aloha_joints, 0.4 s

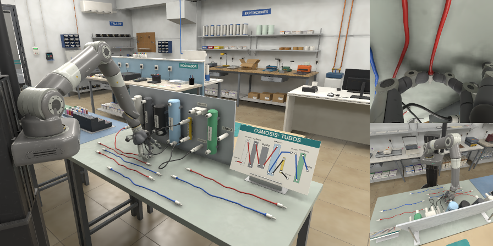R joints -52 60 -6 99 -46 24 27, 510 353 6, 30 -14 -94, 59 80 7, 7, tips 0 -18 157, 30 119 162, 0 12 159, -30 109 170. Torso joints 928. Base. Camera 232 -1011 670, 33 89 -31, 94 -35 -1
[-0.911, 1.042, -0.112, 1.721, -0.799, 0.423, 0.474, 0.05, 0.000, -0.018, 0.157, 0.030, 0.119, 0.162, 0.000, 0.012, 0.159, -0.030, 0.109, 0.170, 0.928, 0.000, 0.000, 0.000]

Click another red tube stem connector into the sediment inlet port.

[-0.897, 0.953, -0.021, 1.704, -0.799, 0.661, 0.269, 0.00, 0.000, 0.001, 0.146, 0.030, 0.105, 0.171, 0.000, -0.017, 0.140, -0.030, 0.107, 0.171, 0.928, 0.000, 0.000, 0.000]
